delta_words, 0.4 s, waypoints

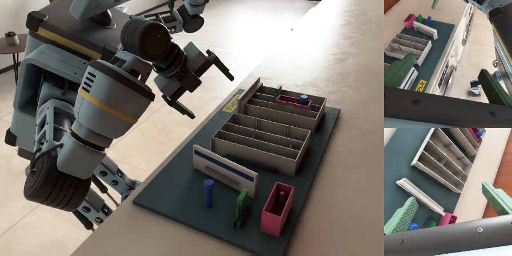R 25 354 688, 56 74 37, 73 -65 21, 110. L -20 251 1128, -14 54 -83, -93 21 29, 110. Base. Camera 593, -2 54 84, 100 3 0

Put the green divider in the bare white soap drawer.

R right 36 down 46 near 43 tipnear 23 ccw 12 tipleft 1 L right 0 B500500500
